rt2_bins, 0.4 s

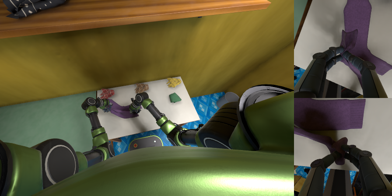R 400 31 95, -1 0 -100, 24 -97 0, 0, tips 0 -9 145, 12 4 146, -12 5 146. L 475 271 96, 0 -1 -100, 54 -84 0, 0, tips 0 8 144, 12 -6 146, -12 -6 146. Base. Head -11 63. Camera 95 -11 945, 45 -9 -89, -19 -98 0

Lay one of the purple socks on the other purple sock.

0 141 131 129 128 127 125 254 128 128 128 128 128 128 128 128 128 147 131 129 128 129 126 255 128 128 128 128 128 128 128 128 128 128 128 128 128 128
